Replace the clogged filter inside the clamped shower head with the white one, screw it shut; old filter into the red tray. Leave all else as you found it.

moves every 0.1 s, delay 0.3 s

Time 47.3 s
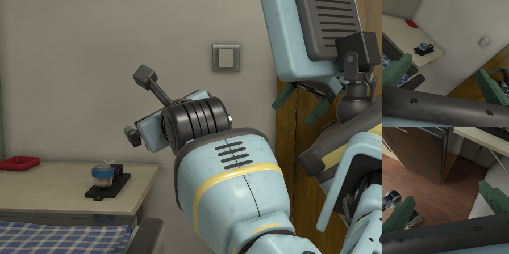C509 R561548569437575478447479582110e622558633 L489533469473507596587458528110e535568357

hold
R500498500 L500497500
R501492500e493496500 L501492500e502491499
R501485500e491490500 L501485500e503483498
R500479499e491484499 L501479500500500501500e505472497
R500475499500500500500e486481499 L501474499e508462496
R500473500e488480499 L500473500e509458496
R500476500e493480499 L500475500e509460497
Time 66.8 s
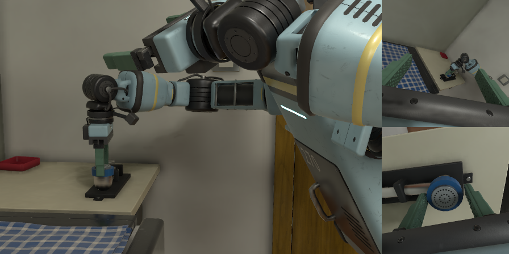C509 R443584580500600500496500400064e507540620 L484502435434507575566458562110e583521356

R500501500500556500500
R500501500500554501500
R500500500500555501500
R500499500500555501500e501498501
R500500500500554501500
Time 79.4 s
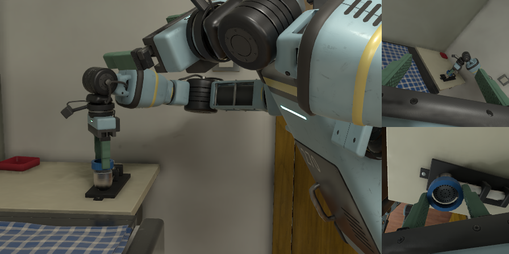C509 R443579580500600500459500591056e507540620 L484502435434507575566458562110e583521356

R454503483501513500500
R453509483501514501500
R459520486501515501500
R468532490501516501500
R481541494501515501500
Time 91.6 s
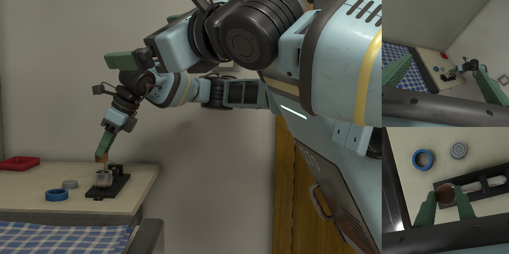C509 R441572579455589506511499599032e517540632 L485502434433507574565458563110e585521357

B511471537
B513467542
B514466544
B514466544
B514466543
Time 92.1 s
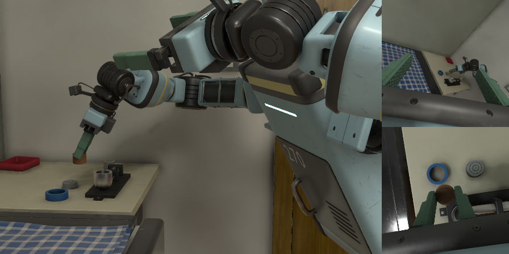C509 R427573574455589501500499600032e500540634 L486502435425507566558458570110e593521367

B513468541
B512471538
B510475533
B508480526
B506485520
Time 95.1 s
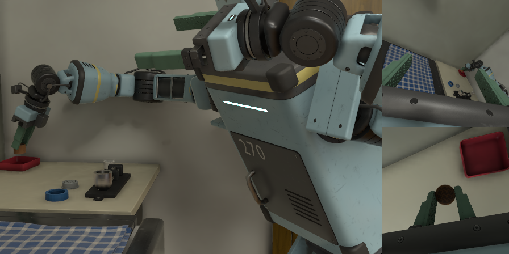C509 R373576625457589512527500596032e467537649 L489502437411507546539458582110e611521398

R486509540501509500500
R489514530500506500500
R494514516500503501500
R498512505
R500507500
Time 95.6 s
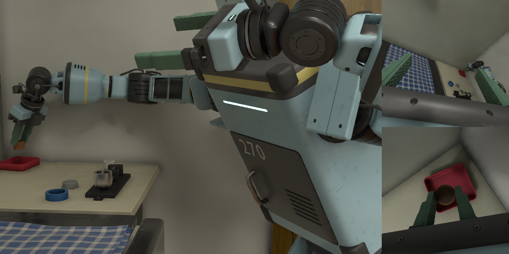C509 R364580650460589520544500590032e463537646 L489502437411507546539458582110e611521398

hold
R500500500
hold
R500501500
R501504498
R502508496
R502514496
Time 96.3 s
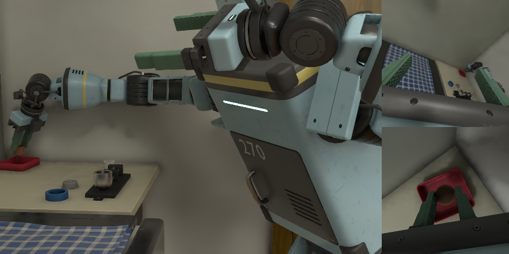C509 R363584652459589520546500589032e462539644 L489502437411507546539458582110e611521398

R501518498
R501516499
R500512500
R500506500
hold
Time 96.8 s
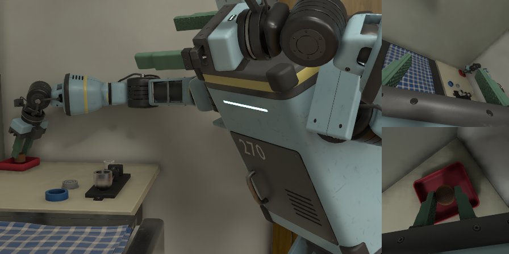C509 R363591651460589521546500589032e462540645 L489502437412507546539458582110e611521398

hold
hold
R500500500
R500501500500500500512
hold
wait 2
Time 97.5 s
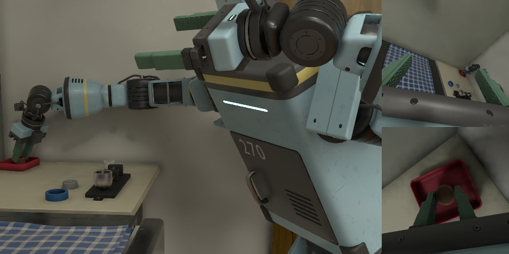C509 R363593651459589520546500589037e462541645 L489502437411507546539458582110e611521398

hold
R500496500
R500490500
R500480500
R500472498500500499510
R500465492500499500500
R501463482500498500500
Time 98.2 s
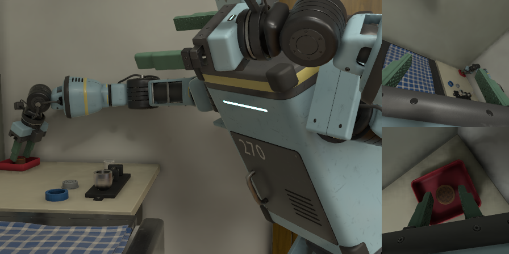C509 R363591651459589520546500589044e462541645 L489502437412507546539458582110e611521398

R503472469500496500500
R504484457500493500500
R505494452500492500500e498496499
R506499453500493500500e496498497
R505500460500494500500
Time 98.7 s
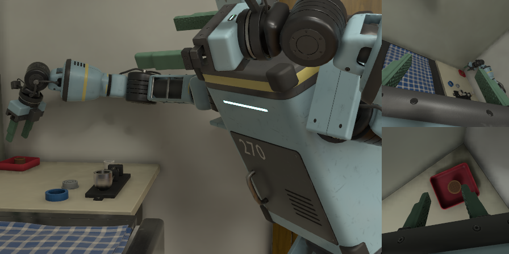C509 R365574640459589518541500591054e462537645 L490502437411507546539458582110e611521398

R504501467500495499500
R502501477499496499500
R501501486
R501500494500499500500
hold
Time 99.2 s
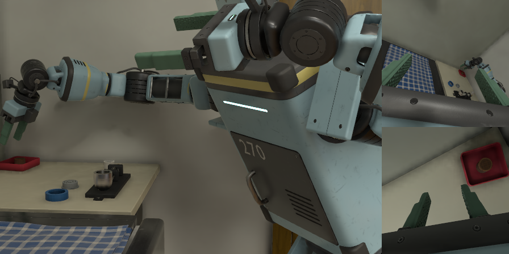C509 R368573620457589515531499595054e460537643 L490502437411507546539458582110e611521398

hold
hold
B499502498
B498506492
B496512483
B494519473
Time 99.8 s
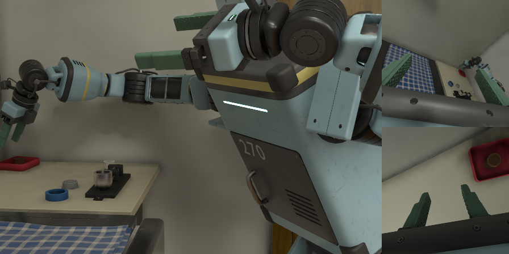C509 R368573617457589513529500596054e460537642 L489502437412507546539458582110e611521398

B492525465
B490529460
B489533455
B489535452
B490535451
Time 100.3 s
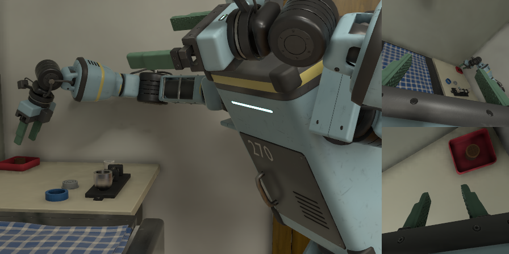C509 R380573626458589516536500593054e474537644 L487502437415507553545458579110e606521389

B490534452
B490532454
R500501501 B491530458
B492525464
B493520472
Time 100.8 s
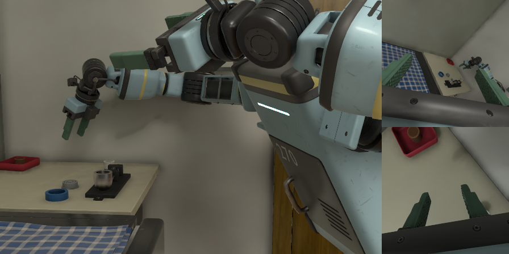C509 R412573642462589524552500585054e507537644 L484502437426507567559458569110e591521370

B495514480
B497508488
hold
hold
hold
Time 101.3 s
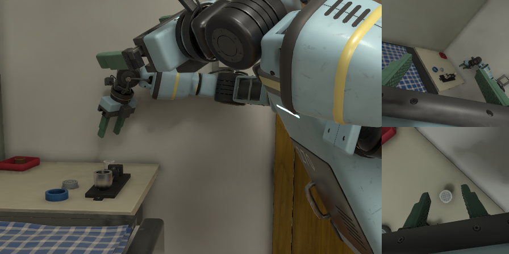C509 R435573651465589528562500578054e530537641 L481502439435507576567458561110e579521358

hold
hold
hold
hold
R499504499
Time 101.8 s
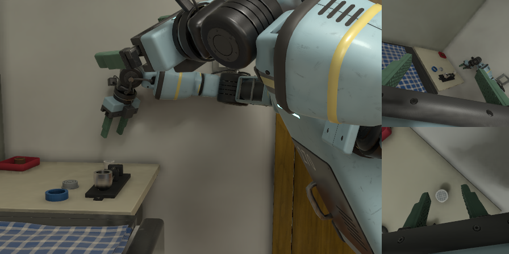C509 R436573652465589529563500578054e531537641 L481502439436507576567458561110e578521357

R499508498
R498515496500499500500
R497521494
R496525493500499500500
R496524493500498501500
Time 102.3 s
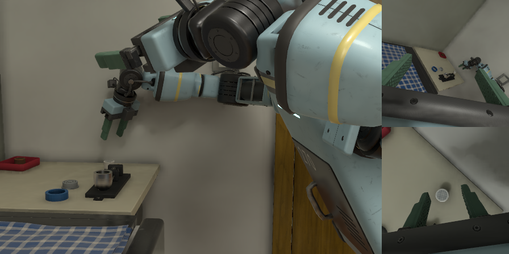C509 R436575651465589529563500578054e531538641 L481502439436507576567458561110e578521357

R497518495
R499510497
R499505498
hold
hold
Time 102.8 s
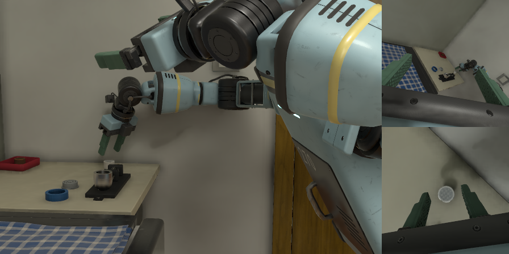C509 R434586648464589528561500579054e531541640 L481502439436507576567458561110e578521357

hold
R500502501
R500506501
R501512500
R500515500500500500493
R500513501
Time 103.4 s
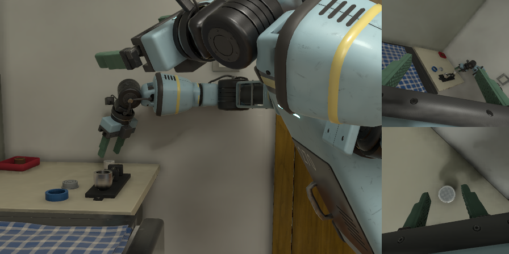C509 R434588648464589528561500579054e531542640 L481502439436507576567458561110e578521357

R500508500500500500493
R501504500500500500494
hold
hold
R500500500500500500493
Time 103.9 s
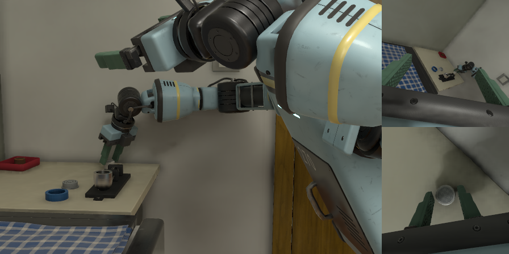C509 R434594648464589528561500579041e531543640 L481502439436507576567458561110e578521357

hold
R500500500500500500493
hold
hold
hold
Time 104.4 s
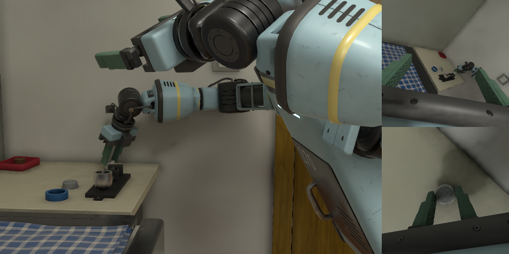C509 R434594648464589528561500579033e531543640 L481502439436507576567458561110e578521357

R500495500500500500493
R500488500500500500504
R500477498
R500469494500499500500
R501467481500496500500
R502471465500492499500
R503482454500489499500
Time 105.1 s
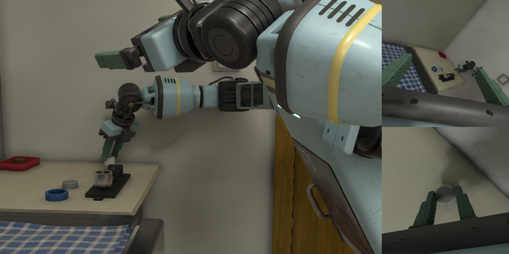C509 R434587647464589528561500579032e531541640 L481502439436507576567458561110e578521357

R504493447499488500500e500498500
R505500444499488500500e498499499
R505501445499488500500e494500497
R505501444500487500500
R505500445500488500500
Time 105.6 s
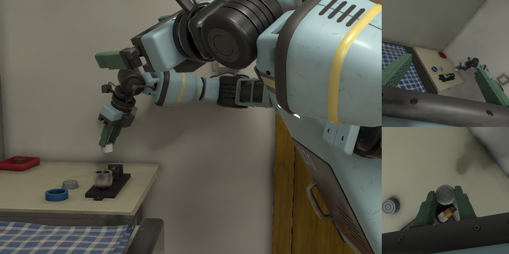C509 R436576628460589522548500588032e530539640 L481502439436507576567458561110e578521357

R505500445499488500500
R505500447499488499500
R505500453500489499500
R504500462500492500500
R503500474499494500500
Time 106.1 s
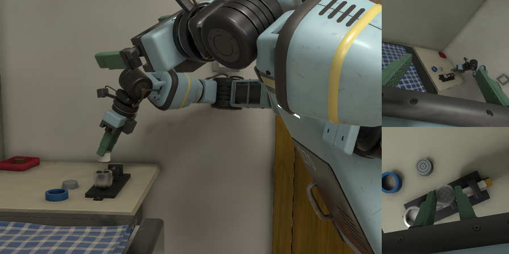C509 R440577598456589512527500596032e525541637 L481502439436507576567458561110e578521357

R502500485499496500500
R501500494
R500500498
hold
hold
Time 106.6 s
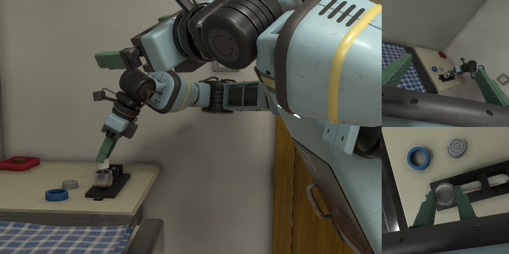C509 R442577580455589506513500599032e519543632 L481502439436507576567458561110e578521357

R500505501
R501509501
R501512501
R501513500e502501501
R500512500e501499501
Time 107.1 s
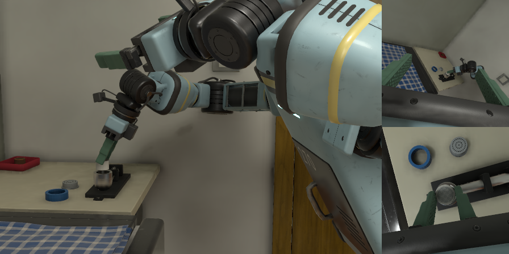C509 R442579580455589505513500599032e519543632 L481502439436507576567458561110e578521357

R500510500e501503500
R500507500e501504500
Re500501500
hold
hold
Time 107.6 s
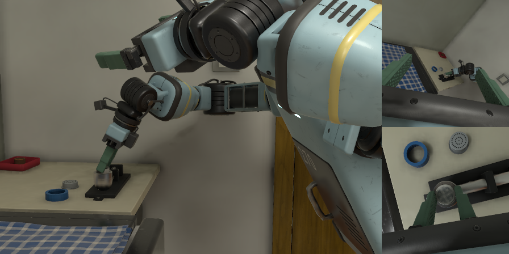C509 R442582580454589506513500599032e519544633 L481502439436507576567458561110e578521357

R500504500
R500502500500500499514
hold
hold
hold
hold
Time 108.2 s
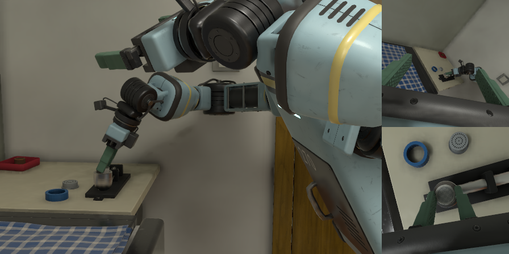C509 R442583580455589506513500599032e519544633 L481502439436507576567458561110e578521357

hold
R500499500
R500495500
R500490501500500500514
R497483502
R493479504
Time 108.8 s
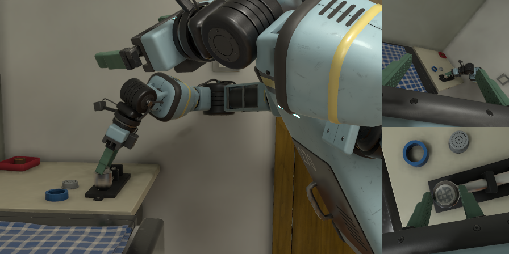C509 R443583580455589506513500599046e519544633 L481502439436507576567458561110e578521357

R481485511500501498500
R469495519500502497500
R462502523499502498500
R461507524499503498500
R465516522500503497500
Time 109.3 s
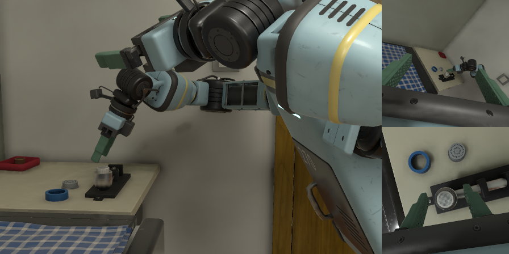C509 R439575583456590506513500599060e517542631 L481502439436507576567458561110e578521357

R470523518501503497500
R481527513501502498500
R491527507500502499500
R497521503500501499500
R499513501
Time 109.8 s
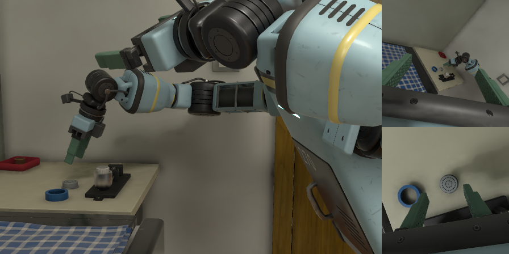C509 R419581594462592507518500598060e508543623 L481502439435507576567458561110e578521357

R500506500500500500500
hold
hold
R500503499
R500506499
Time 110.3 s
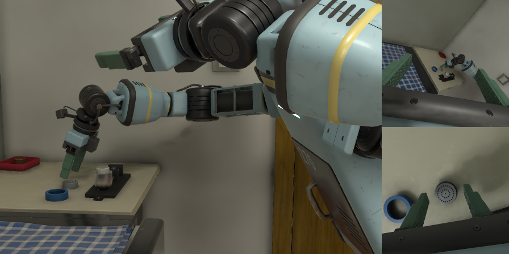C509 R416590596463593508520500598060e507547621 L481502439436507576567458561110e578521357

R500511499
R500515499500500500495
R501513499
R500508500500500500495
hold
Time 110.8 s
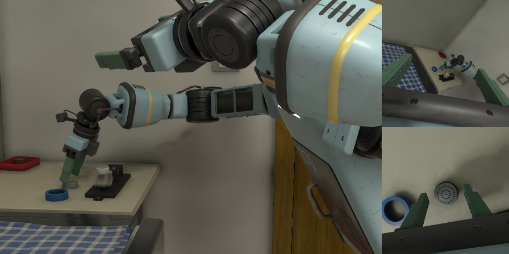C509 R416593595463593508520500598060e507548621 L481502439436507576567458561110e578521357

hold
R500500500500500500495
hold
R500500500500500500495
hold
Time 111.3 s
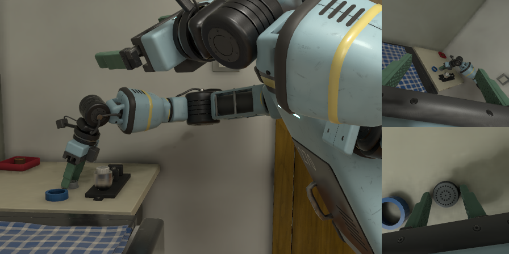C509 R416596595464593508520500598045e507549621 L481502439436507576567458561110e578521357

R500500500500500500495
hold
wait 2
R500495500
R500488500
R500476500e499487502
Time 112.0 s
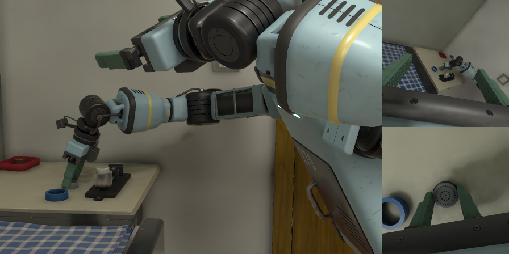C509 R416596595464593508520500598040e507549621 L481502439436507576567458561110e578521357

R503467498
R513462492
R524464485500498500500
R534476478500497500500
R541490474499497500500
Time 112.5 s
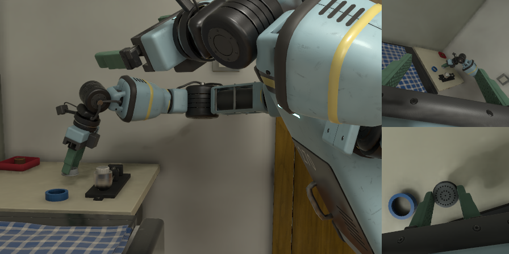C509 R418585594463593508520500598040e507545622 L481502439436507576567458561110e578521357

R540498476499497499500
R533500480500497499500
R523501485
R514501491499499500500
R506500496499499500500
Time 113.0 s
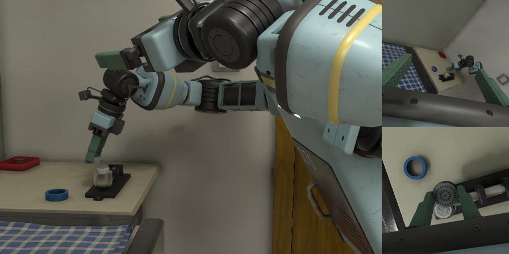C509 R439576582463593506514499599040e515542630 L481502439436507576567458561110e578521357

hold
hold
hold
hold
R500504500
R500507500
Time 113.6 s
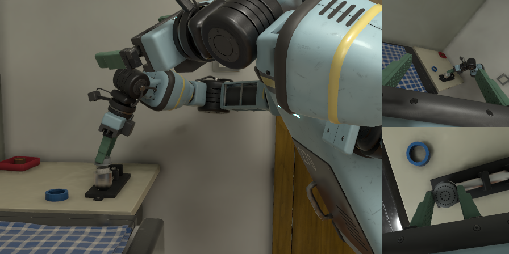C509 R442576580463593505513500599040e516542631 L481502439436507576567458561110e578521357

R500510500
R500511500
R500510500
R500507500
R500504500
hold
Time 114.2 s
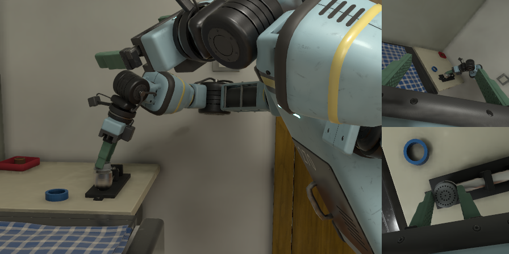C509 R442580580463593505513500599040e516544631 L481502439436507576567458561110e578521357

hold
R500502500500500499515
hold
R500501500
hold
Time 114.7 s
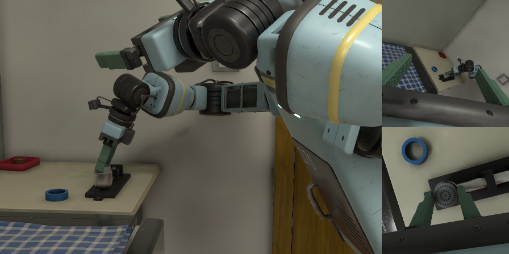C509 R442582580463593505513500599042e517544631 L481502439436507576567458561110e578521357

hold
R500496500
R500490500500500500520
R497482499
R491478497500499498500e489488493
R478486492499498493500e477492481
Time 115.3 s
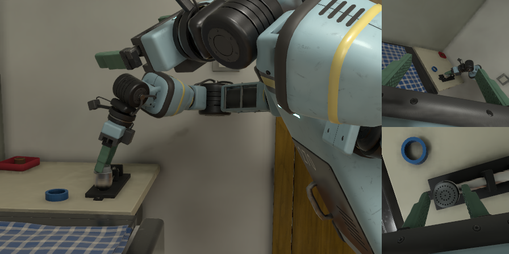C509 R442580580463593505513500599065e516544631 L481502439436507576567458561110e578521357

R465497488499497490500e466496468
R460505486500497489500
R461507486500497489500
R467511488499497489500
R472516490499497489500
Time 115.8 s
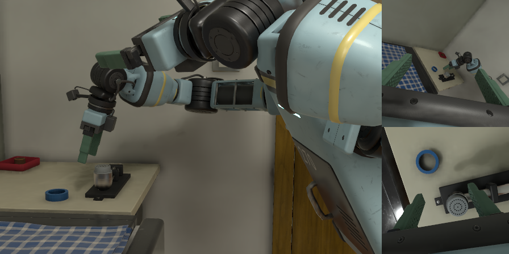C509 R431575576473596503509500600075e507541622 L481502439435507576567458561110e578521357

R478522493500497490500
R486525495500497491500
R494524498500498493500
R499518500500499495500
R500510501
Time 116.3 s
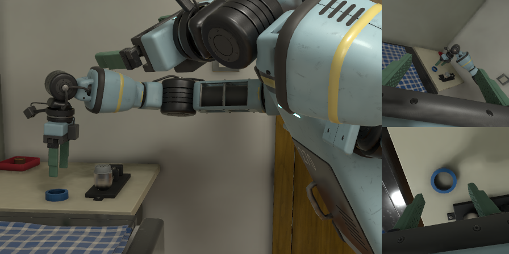C509 R415584570495600500503500600075e490539595 L481502439435507576567458561110e578521357

R500504500
hold
hold
R500504501
R500508501
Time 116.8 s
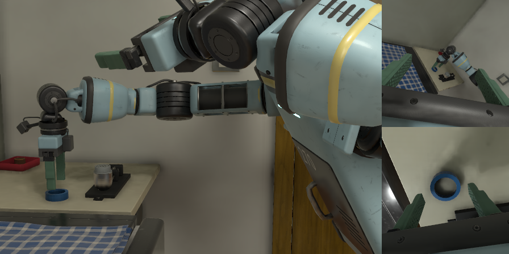C509 R414589570500600500502500600075e488541590 L481502439436507576567458561110e578521357

R500514501
R500517500500499500488
R500515500
R500509500500500500500
R500505500
hold
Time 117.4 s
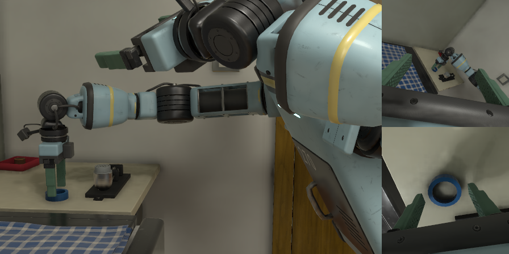C509 R414595570500600500501500600070e489543590 L481502439436507576567458561110e578521357

hold
R500499500500500500460
R500499500500500500460
R500500500500500500460
R500500500500500500490
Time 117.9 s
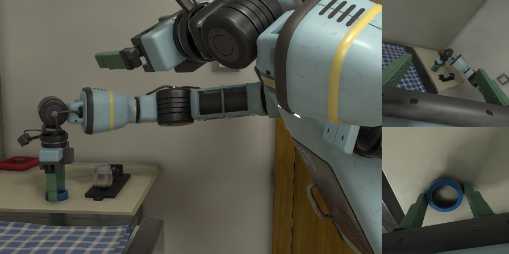C509 R414597570500600500501500600063e489545590 L481502439436507576567458561110e578521357

R500500500500500500490
R500500500500500500490
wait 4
R500495500
R500489500
R499479500
R500471500
R503465501500495500500
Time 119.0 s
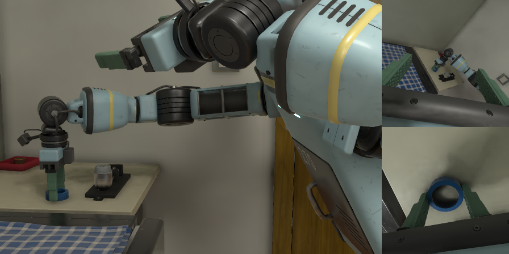C509 R414596570500600501501499600056e489543590 L481502439436507576567458561110e578521357

R508466503500490499500
R512473504500486499500
R513484505500484499500
R514492505499483500500
R514495505499482500500
